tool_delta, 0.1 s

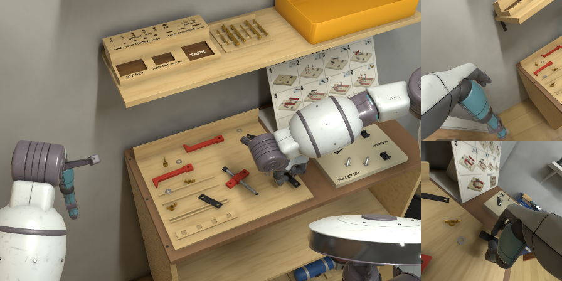R 225 1161 949, 5 100 2, 83 -5 56, 5, tips 24 38 133, 27 74 135, 9 54 81. L -358 878 694, 0 100 0, 40 0 -92, 119, tips 22 14 152, 30 -130 154, 6 -130 154. Base. Camera 1195, -1 72 69, 100 2 0

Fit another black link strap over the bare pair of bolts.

R500500497500500500495t502512495i502490495m500502498 L500500500 B500500500
